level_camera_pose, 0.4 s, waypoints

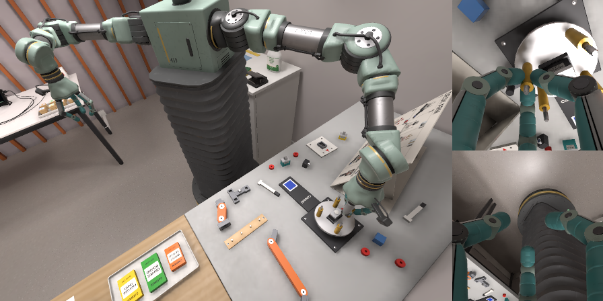R -643 410 673, 0 100 0, 45 0 89, 44, tips 0 -30 146, 26 15 146, -26 15 146. L 300 630 297, 1 100 -1, -83 0 -56, 8, tips 0 12 146, 11 -6 146, -10 -6 146. Base. Camera 725, -10 72 69, 99 14 0
R339603418500600500545500589044t500500500i500500500m500500500 L575658324501600499417500444008t500500500i500500500m500500500 B500500500

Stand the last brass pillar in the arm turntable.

Rt500499500 L575660324501600499417500444000t500498499i496502498m504501498
